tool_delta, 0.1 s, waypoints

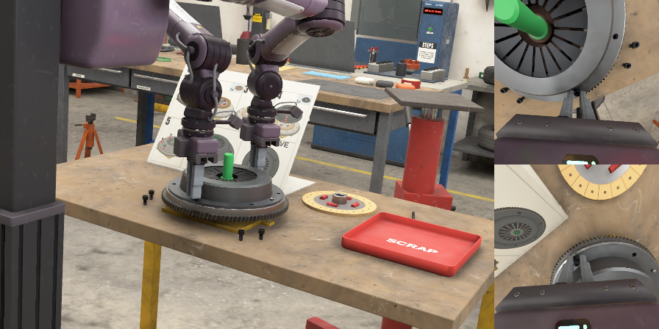R 59 423 1619, 0 100 0, 44 0 -90, 12. L -73 423 1415, 0 100 0, 45 0 -89, 11. Base. Camera 1296, 2 24 97, 100 -9 0

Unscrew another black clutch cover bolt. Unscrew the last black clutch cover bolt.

R499498500500500450489 L500504500500500450489 B500500500
